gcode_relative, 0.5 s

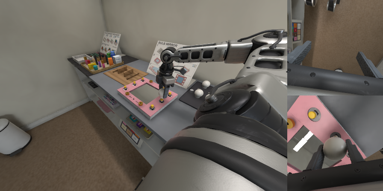R 311 -459 94, 0 1 -100, -85 53 1, 50. L 293 199 396, 0 0 -100, 0 100 0, 110. Base. Head -48 39. Camera 98 -63 433, 52 -57 -63, -74 -68 0

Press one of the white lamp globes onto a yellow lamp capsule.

T1 G91 G1 X-2.1 Y1.2 Z-24.3 A0.0 B0.0 C0.0 S40.3
